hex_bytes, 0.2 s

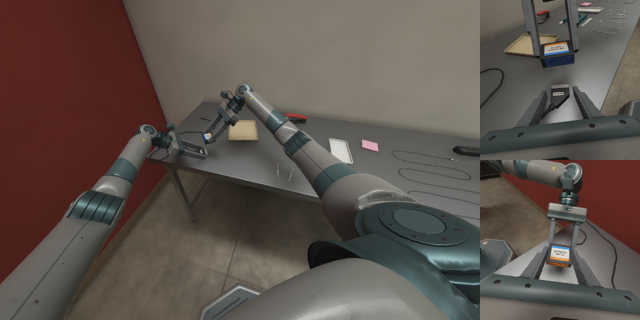R -150 461 625, -67 67 -31, -42 0 91, 60. L -199 551 610, 70 64 32, 42 0 -91, 67. Camera 1431, 0 70 71, 100 0 0

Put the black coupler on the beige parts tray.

7F58047F18008008009CF7FD8017EF8008008007A5
